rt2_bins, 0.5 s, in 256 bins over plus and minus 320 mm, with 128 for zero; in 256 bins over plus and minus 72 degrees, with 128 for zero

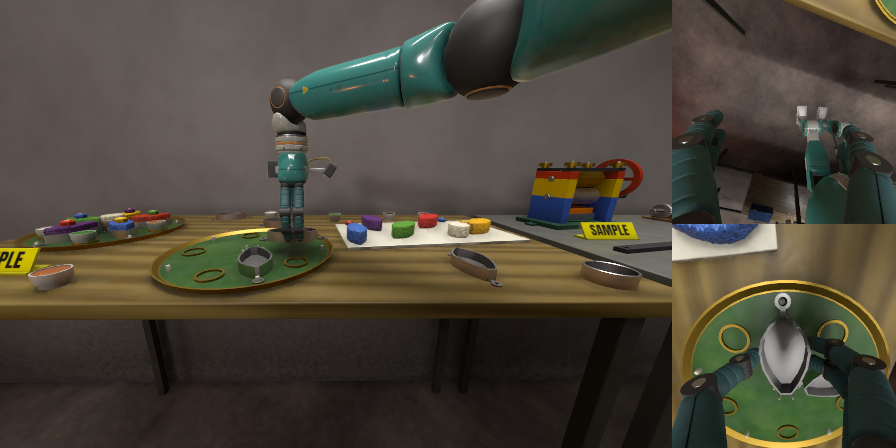R 633 -61 51, -1 0 -100, -98 18 1, 49, tips 0 -33 145, 12 33 146, -12 33 146. L 347 283 155, 1 1 -100, 0 -100 -1, 126, tips 0 75 145, 12 -74 147, -12 -74 147. Base. Camera 187 -24 166, 94 -26 -23, -26 -96 0

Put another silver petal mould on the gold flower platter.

0 128 129 126 128 128 127 186 128 128 128 128 128 128 128 128 128 128 128 128 128 128 128 0 128 128 128 128 128 128 128 128 128 128 128 128
